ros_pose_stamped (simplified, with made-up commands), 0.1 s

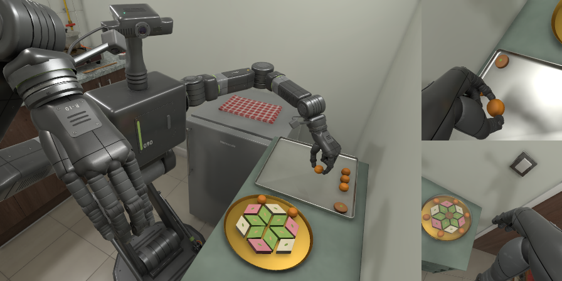R 424 -320 399, 0 0 -100, 100 0 0, 96, tips 15 -12 123, 21 106 124, 4 106 125, -13 107 122, -28 104 102. L 521 360 67, 0 1 -100, -97 26 0, 15, tips 15 -26 124, 16 -68 125, 7 -44 67, -10 -41 59, -22 -41 53. Base. Camera 669 -420 655, -53 63 -57, 76 66 2
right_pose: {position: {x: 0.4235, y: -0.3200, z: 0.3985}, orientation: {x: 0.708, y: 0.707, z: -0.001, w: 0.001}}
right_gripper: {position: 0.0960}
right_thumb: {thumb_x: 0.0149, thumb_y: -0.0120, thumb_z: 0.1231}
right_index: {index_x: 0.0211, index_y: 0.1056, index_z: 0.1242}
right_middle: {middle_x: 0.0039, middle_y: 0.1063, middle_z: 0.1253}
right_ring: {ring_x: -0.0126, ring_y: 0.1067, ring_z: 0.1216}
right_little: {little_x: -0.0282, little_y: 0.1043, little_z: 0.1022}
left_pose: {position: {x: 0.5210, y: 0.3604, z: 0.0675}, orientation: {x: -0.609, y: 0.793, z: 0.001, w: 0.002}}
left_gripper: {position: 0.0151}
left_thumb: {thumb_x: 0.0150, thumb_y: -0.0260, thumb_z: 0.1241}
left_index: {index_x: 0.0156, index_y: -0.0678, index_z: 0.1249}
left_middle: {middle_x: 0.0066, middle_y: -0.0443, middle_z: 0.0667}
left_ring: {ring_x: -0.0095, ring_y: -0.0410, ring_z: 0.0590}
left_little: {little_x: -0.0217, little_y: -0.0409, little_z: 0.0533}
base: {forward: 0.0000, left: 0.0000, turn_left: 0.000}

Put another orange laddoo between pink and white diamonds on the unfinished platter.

right_pose: {position: {x: 0.4234, y: -0.3200, z: 0.3985}, orientation: {x: 0.708, y: 0.707, z: 0.000, w: 0.001}}
left_pose: {position: {x: 0.4987, y: 0.3040, z: 0.0674}, orientation: {x: -0.552, y: 0.834, z: -0.001, w: -0.001}}
left_gripper: {position: 0.0003}
left_thumb: {thumb_x: 0.0158, thumb_y: -0.0315, thumb_z: 0.1233}
left_index: {index_x: 0.0161, index_y: -0.0630, index_z: 0.1238}
left_ring: {ring_x: -0.0096, ring_y: -0.0411, ring_z: 0.0589}
left_little: {little_x: -0.0215, little_y: -0.0410, little_z: 0.0532}
